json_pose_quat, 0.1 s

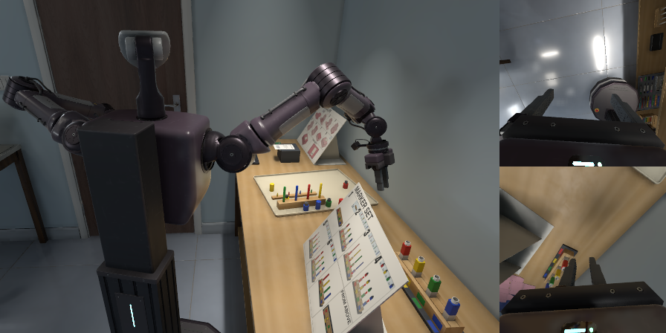R 320 -693 216, -21 -26 -94, 79 -62 0, 24. L 405 380 94, 0 0 -100, 0 -100 0, 110. Base. Camera -693 -389 706, 90 15 -41, 17 -98 2
{"right": {"position": [0.320, -0.693, 0.216], "rotation": [0.072, 0.887, 0.431, -0.152], "gripper": 0.024}, "left": {"position": [0.405, 0.380, 0.094], "rotation": [0.000, -1.000, 0.000, 0.001], "gripper": 0.110}, "base": [0.000, 0.000, 0.000]}

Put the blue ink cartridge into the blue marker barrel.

{"right": {"position": [0.359, -0.654, 0.217], "rotation": [0.064, 0.865, 0.483, -0.117]}, "left": {"position": [0.405, 0.381, 0.093]}}
